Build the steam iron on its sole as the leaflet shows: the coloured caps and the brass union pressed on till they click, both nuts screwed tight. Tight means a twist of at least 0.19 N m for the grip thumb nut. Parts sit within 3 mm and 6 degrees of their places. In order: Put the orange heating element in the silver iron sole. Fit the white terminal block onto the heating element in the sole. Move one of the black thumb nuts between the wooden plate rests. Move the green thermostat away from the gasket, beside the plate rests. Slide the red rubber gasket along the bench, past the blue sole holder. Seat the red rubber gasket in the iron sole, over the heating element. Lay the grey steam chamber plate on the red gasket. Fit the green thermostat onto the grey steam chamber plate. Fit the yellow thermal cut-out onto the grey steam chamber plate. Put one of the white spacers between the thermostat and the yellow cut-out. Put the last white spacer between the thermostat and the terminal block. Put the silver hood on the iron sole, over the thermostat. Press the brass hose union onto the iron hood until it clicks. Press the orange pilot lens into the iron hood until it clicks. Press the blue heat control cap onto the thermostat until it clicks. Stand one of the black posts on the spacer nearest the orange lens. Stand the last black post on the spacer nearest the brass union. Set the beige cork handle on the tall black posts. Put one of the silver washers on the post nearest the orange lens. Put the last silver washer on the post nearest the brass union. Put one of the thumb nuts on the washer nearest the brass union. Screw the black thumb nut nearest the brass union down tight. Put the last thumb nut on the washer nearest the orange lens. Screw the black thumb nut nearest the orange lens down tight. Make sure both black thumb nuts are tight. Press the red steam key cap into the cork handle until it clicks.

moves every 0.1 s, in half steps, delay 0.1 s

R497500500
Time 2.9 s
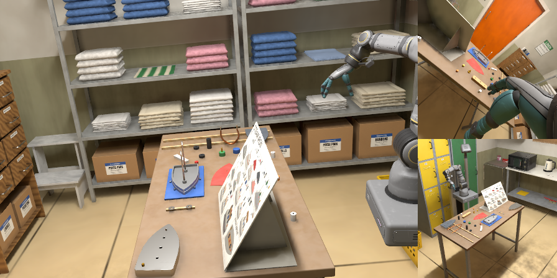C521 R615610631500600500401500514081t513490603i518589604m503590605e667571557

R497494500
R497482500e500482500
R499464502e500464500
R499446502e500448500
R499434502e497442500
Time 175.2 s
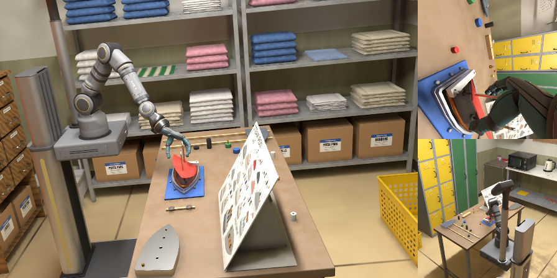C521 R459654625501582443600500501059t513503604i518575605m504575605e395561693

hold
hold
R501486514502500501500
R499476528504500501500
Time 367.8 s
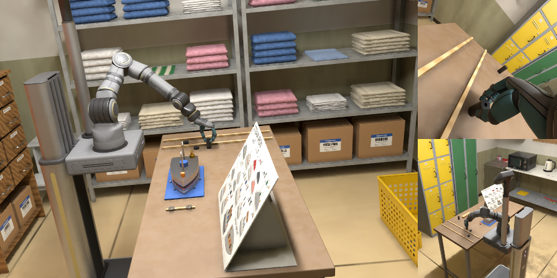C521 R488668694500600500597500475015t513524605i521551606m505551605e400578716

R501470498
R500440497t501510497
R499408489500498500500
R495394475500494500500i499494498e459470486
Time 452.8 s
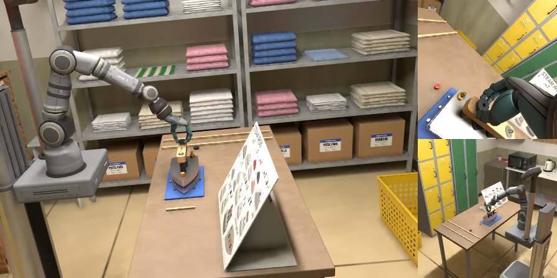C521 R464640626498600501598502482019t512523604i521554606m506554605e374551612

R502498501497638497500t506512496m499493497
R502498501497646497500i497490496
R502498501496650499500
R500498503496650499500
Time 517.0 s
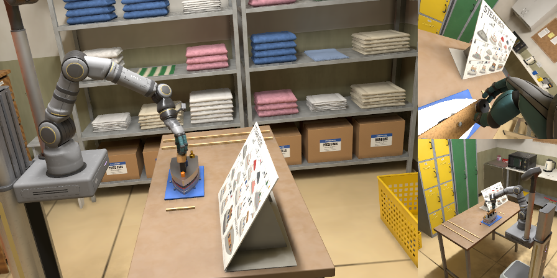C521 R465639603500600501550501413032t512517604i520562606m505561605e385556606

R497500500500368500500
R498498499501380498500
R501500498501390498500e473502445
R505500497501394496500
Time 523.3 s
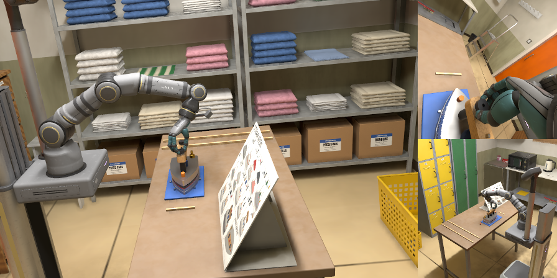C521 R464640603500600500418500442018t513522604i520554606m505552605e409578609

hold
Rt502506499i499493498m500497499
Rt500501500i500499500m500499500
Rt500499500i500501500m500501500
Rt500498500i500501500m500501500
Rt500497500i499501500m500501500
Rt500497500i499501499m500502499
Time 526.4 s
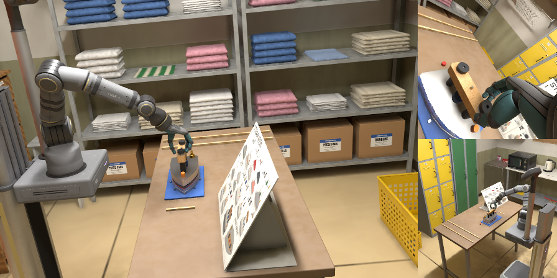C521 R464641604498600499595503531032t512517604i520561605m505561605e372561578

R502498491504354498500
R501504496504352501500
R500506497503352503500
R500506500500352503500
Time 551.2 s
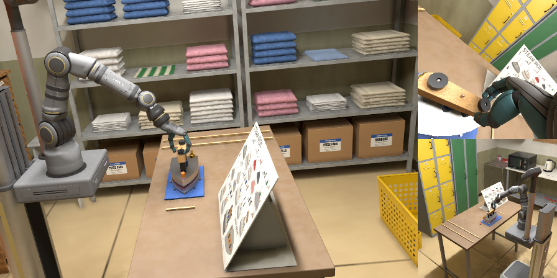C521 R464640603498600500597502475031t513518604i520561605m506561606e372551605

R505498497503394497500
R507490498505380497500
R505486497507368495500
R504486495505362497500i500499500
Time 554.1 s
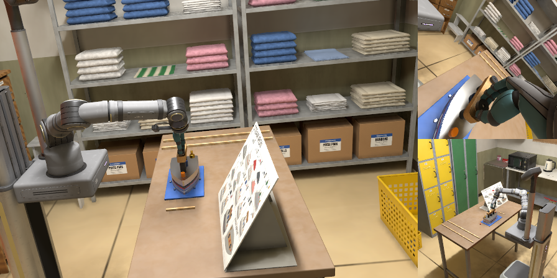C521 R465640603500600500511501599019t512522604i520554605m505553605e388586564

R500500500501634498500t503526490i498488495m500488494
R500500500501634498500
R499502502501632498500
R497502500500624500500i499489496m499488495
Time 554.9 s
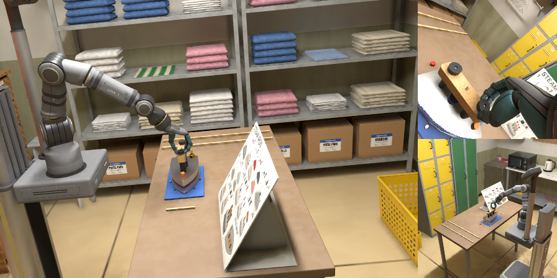C521 R465641603498600500600502508017t509524604i521553604m506554605e372553594

R500498500500604497500
R500498500498614499500
R502498501496626499500t507524491i497487496
R502498501496630499500
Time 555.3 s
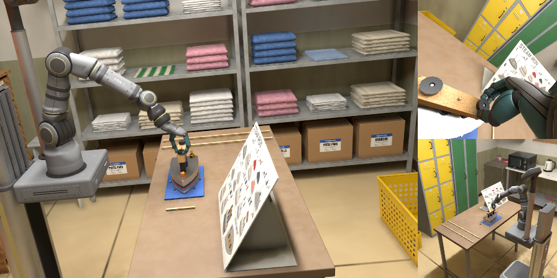C521 R464640603499600502592502461018t511524604i521554605m506555605e374552607

R502498501496608499500
R499498502496570499500
hold
hold
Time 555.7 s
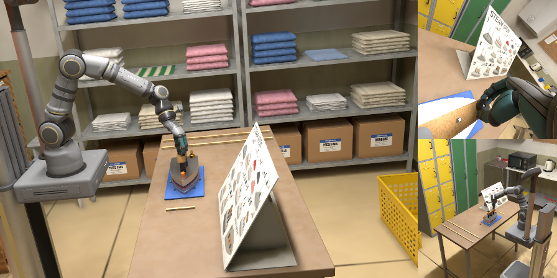C521 R465640603500600501547501412018t511524604i520554605m506554605e382555610

hold
Rt508524490
R500500500499510502500e511504493
R500500500499546502500
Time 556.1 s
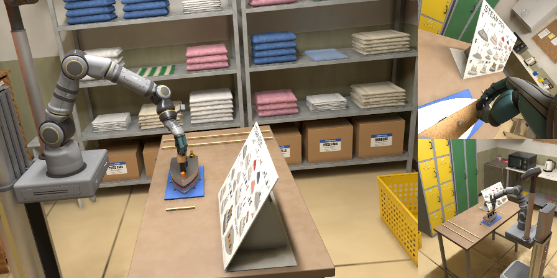C521 R465640603501600500542500409018t511524604i520554605m506554605e384556610

R500498500499578502500
R502498501499572502500
Rt509525490
R499500502500520500500
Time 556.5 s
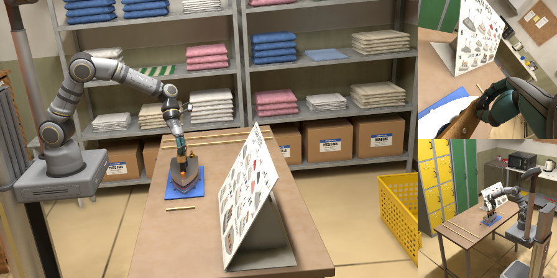C521 R465640603500600500513500401018t511524604i520554605m506554605e390559610

hold
hold
hold
R500498500502508501500
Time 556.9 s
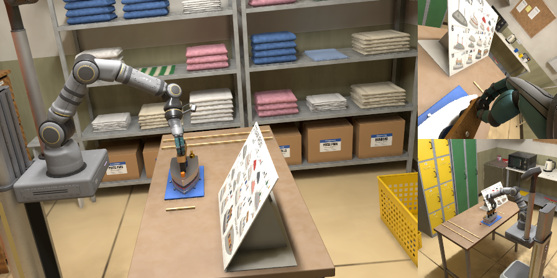C521 R465640603500600500505500400018t511524604i520554605m506554605e392560611

R500498500502546501500
R500498500500584500500
R500500500500580500500t511525490i497486495
hold
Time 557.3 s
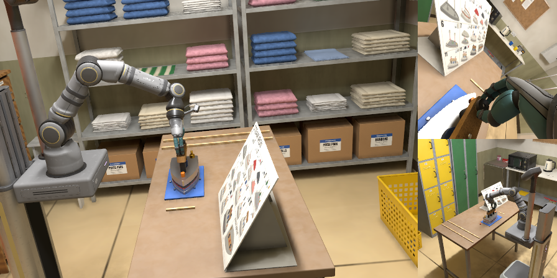C521 R465640603500600500486500401018t511524604i521554605m506554605e395563611

R499498502500522500500
hold
hold
hold
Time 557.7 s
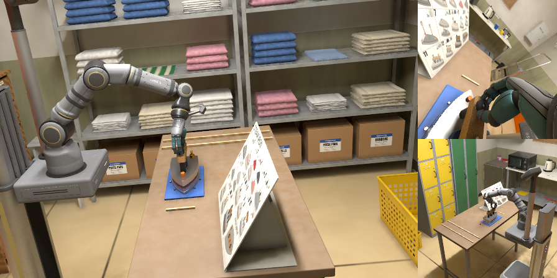C521 R465640603500600500465500406018t511524604i520554605m506554605e399567612

R500500500500536500500
R500500500500566500500
R500500500502564501500
R500498500502542501500t513525490
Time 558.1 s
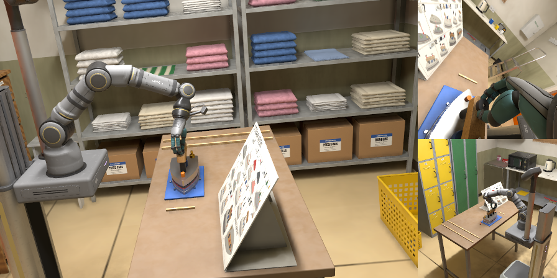C521 R465640603500600500452500412018t510524604i520554605m506554605e402569612

hold
R499498502500508500500
hold
Rt515526490
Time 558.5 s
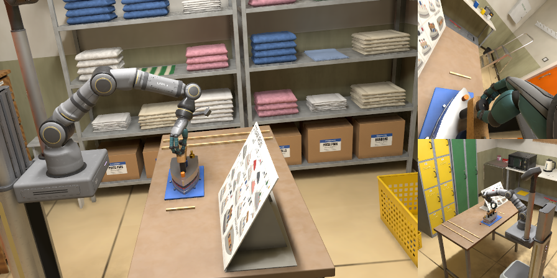C521 R465640603500600500438500422018t510524604i520554605m506555605e405572612

hold
R500500500500518500500
R500500500500544500500
R500500500500556500500
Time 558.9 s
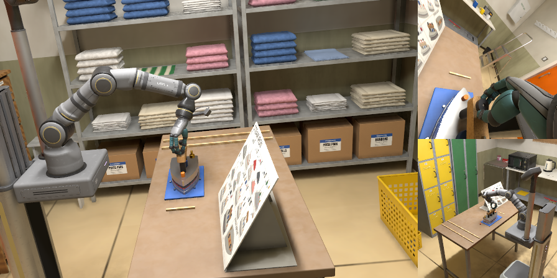C521 R465640603500600500436500423018t510524604i520554605m506554605e405573612

R499500502500544500500
Rt505523490m499484493
R498498509t491514494i499492497m499487494
Rt491505498i499491497m499486495
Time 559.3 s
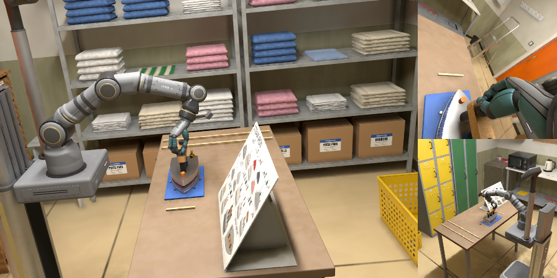C521 R465640601500600499420499439000t526539599i519548604m506552605e408577611

hold
Rt494504499
R502498507t493498502i500497499m499493497
R502496504t492484506i501508501m499504499e499500492
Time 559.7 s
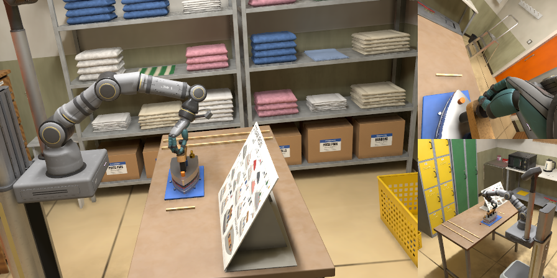C521 R464640601500600499419499442000t525543598i519547604m507550605e408577611

R500490503t492474507i501514502m499511500
R500484503t490471506i501514501m500512500
R500484506t489470505m499509501
R501486508502496501500t487476501i500504500
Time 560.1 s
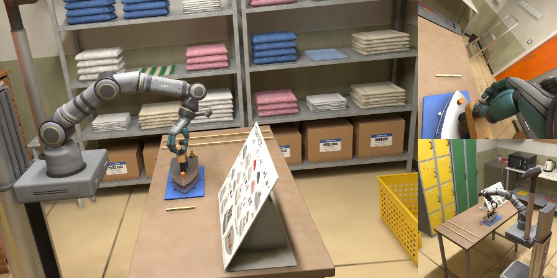C521 R464639601500600500419500442018t523528603i520559605m506559605e408577610

R500488506500488500500t493493500m500501500
R502492504500472500500t498503500
R500496503500434500500t501507500
R500498503500396500500t502506500
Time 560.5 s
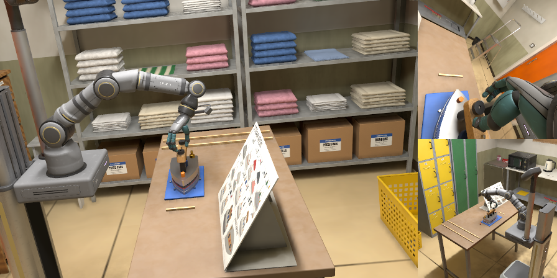C521 R465637602500600500422500437040t511510604i520563605m506563605e407576611

R500498500500368500500
R500498500500356500500
R498498499500350500500
R497498500500350500500
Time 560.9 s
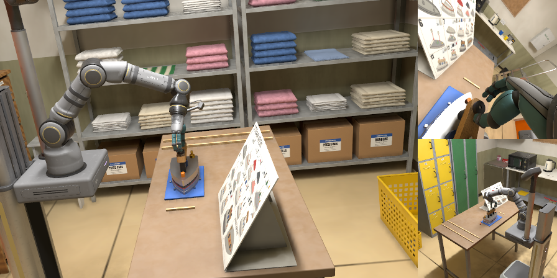C521 R465637603500600500484500401035t513516604i520563605m506563605e397564612

R497498500500350500500
R497500500500352500500
R497500500500358500500
R497500500500368500500e432476479
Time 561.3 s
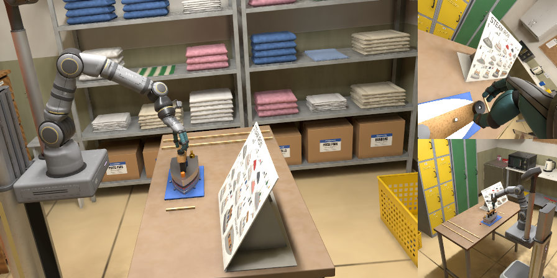C521 R465637603499600500562501422035t513516604i520563605m506563605e380554610

R500498500500394497500
R503496497501434496500
hold
R503498497501490498500
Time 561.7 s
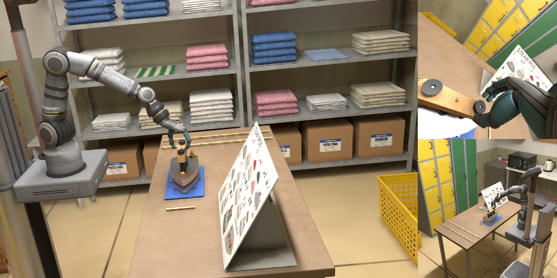C521 R464637603499600500593500463035t513516604i520563605m506563605e371551607

hold
hold
hold
R501508498
R501516498
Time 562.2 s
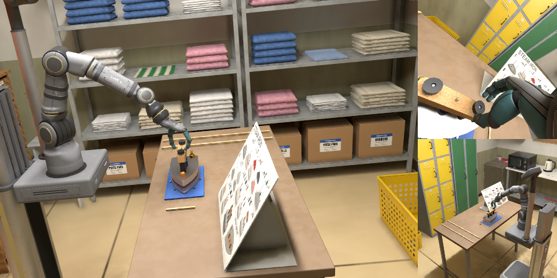C521 R464637603500600500595500468035t513516604i520563605m506563605e371551607

R501520498
R501520498
hold
hold
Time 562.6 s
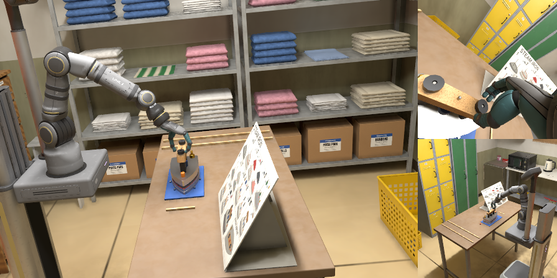C521 R465640603500600500595500467035t513516604i520563605m506563605e372551606

hold
Rt500502500i500497500m500497500
Rt500504500i500495500m500495500
Rt500504500i500495500m500495500
Rt500504500i500495500m500495500
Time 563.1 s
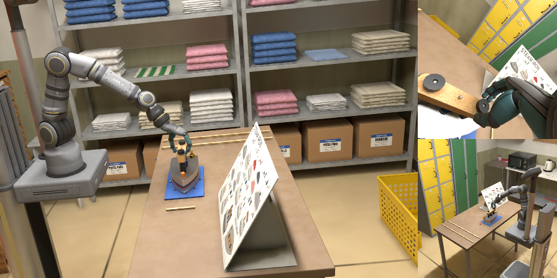C521 R465640603500600500595500467032t513517604i520561605m506561605e373551606

Rt500504500i500495500m500495500
Rt500504500i500495500m500495500
Rt500504500i499500500m499500500
Rt500505499i499497499m499497499
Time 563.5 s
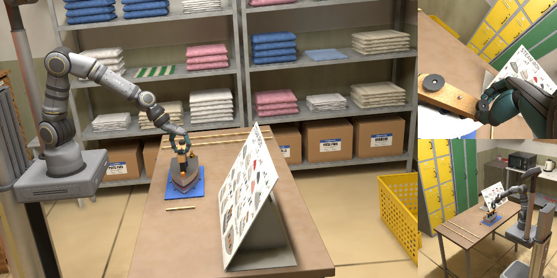C521 R465640603500600500595500467023t513521604i520556606m506556606e373551606

Rt501515496i499492498m499492497
Rt502523491i498486495m500487494
R500500497500506500500t503525490i498486495m500487494
R498500499500538500500t503525490i498485495m500486494
R500500500500576500500
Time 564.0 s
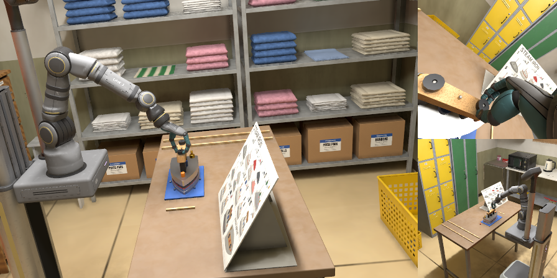C521 R465640602500600500594500467018t512524604i520555605m505554605e373551606

R500498500500582500500
R501498498498558499500
R500498497498530499500t509524491
hold
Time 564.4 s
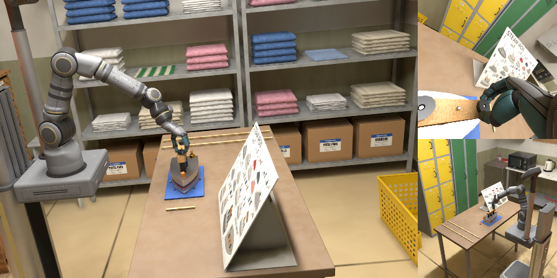C521 R465640603500600500576500435017t506524603i521552605m507555605e376552608

Rt512525491i497488496
hold
Rt510518494i498492497m498489495
Rt503505499i499498499m499497499
Rt500499500i500501500m500501500
Rt500499500i500501500
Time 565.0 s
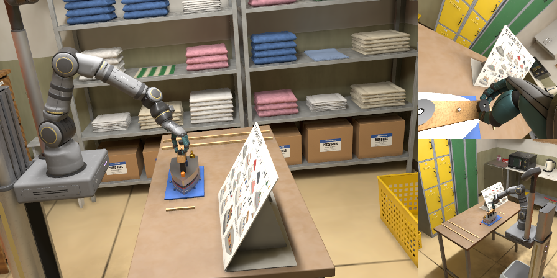C521 R465640603500600500574500432019t506523604i521553605m506556606e377553609

Rt500498500i500501500m501502500
Rt500498500i500502500m500502500
Rt502494500i500506500m500506500
Rt504493501i500510500m499506500
Rt505494501i499508500
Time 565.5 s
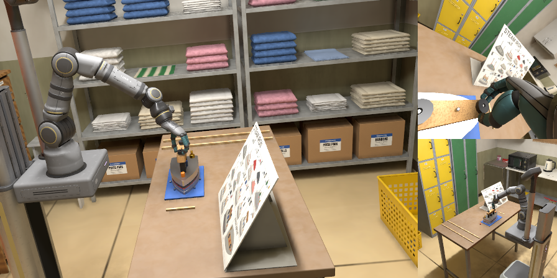C521 R465640602500600500573500432025t506520604i522557605m507560606e377553609

Rt504497501i499504500
Rt503499500i499500500
Rm499500500
hold
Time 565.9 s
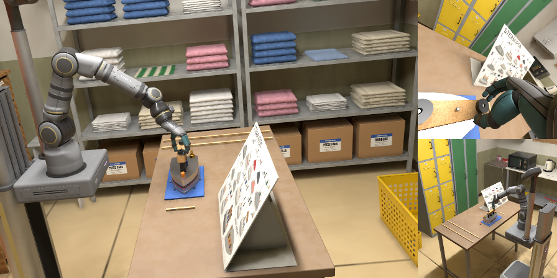C521 R465640603500600500573500432036t512515604i520564605m506564606e377553609

hold
R500480506500496500500
R501464514500490500500
R500462534500478500500
R500476555500468500500
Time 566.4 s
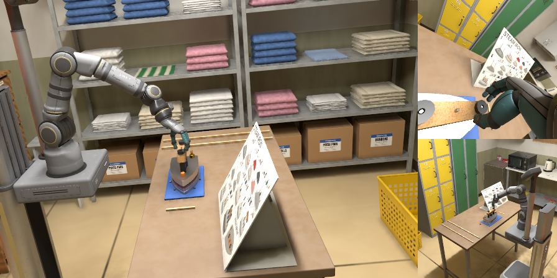C521 R465637604500600500575500434036t512515604i520563605m505564606e376552609

R500490571500458500500
R502496578500454500500
R501498579500454500500
R499502575502456501500
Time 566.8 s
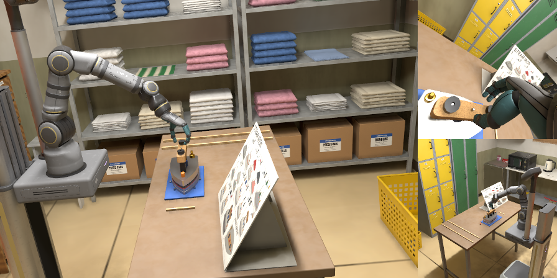C521 R465635615500600500588499452036t512515604i520563605m505564606e373551610

R500508565502462501500
R500518550500470500500
R502526531500480500500
R501532517
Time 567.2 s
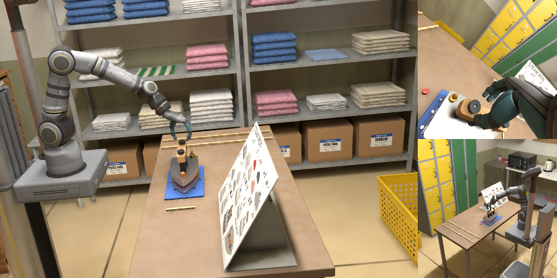C521 R464636625500600500596500471036t512515604i520563605m505564606e373551611

R500524506
R500514500
hold
Rt501503500i500497500m500496499
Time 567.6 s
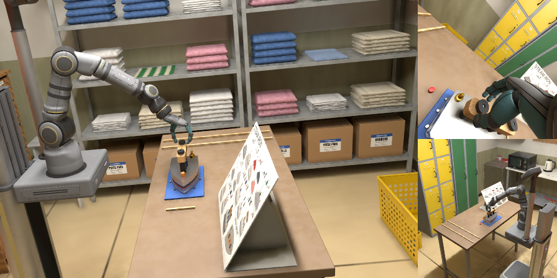C521 R464640626500600500597500474036t512515604i520563605m505564606e375552611

Rt501505500i500495500m500494499
Ri500495500
Rt500504500i500495500m500495500
Rt500504500i500495500m500496500
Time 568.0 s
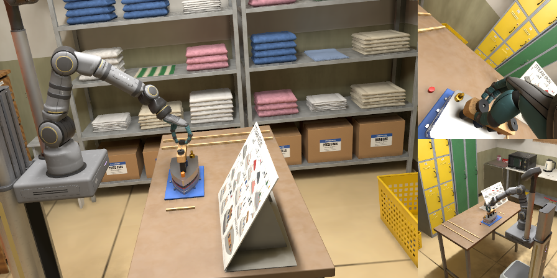C521 R464640626500600500597500474027t513519604i520559605m505559605e375552611

Rt500504500i500495500m500496500
Rt500504500i500495500m500496500
Rt500501500i499499500m500499500
Rt501513497i498494498m500495498
Rt502525491i498488496m500489495
R500500500500504500500t503532486i498484494m499485493
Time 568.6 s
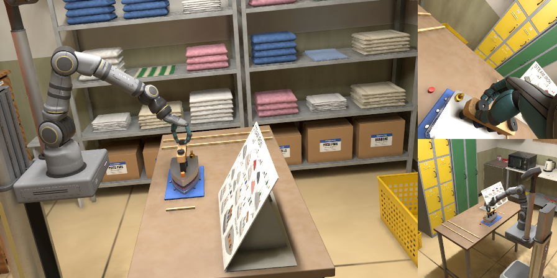C521 R465640626500600500597500474019t513523605i520554605m505555605e375552611

R501500498500524500500
R501500498500546500500t503531486i497483494m499483493
R501500498500562500500t504531486
R501500498500564500500
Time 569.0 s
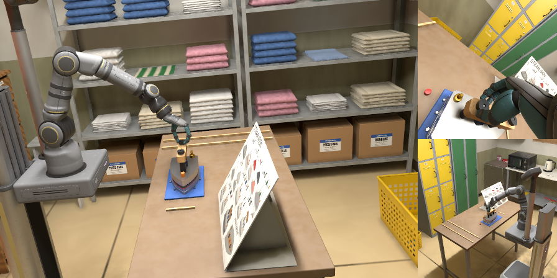C521 R464640626500600500592500461017t511524604i521552605m504555605e376552612

R500500497500548500500t506525490i497488495m500486494
R500500497500528500500t508525490
Rt510528488i496487495m500484493
Rt512531486i496486495m499482492
